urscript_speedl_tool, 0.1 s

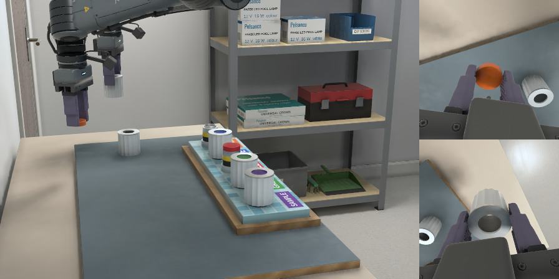R -276 303 1611, 0 100 1, 11 -1 99, 54. L -312 339 1308, 1 100 0, 26 -1 97, 37. Base. Camera 474, 0 29 96, 100 1 0

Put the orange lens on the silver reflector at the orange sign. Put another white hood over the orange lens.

speedl(in_tool([0.000, 0.000, 0.000, 0.00, 0.00, 0.00]), a=5) # right
rq_move(130) # right
speedl(in_tool([-0.100, 0.053, -0.050, 0.00, 0.00, -0.44]), a=5) # left
rq_move(176) # left
set_base([0.000, 0.000, 0.00])
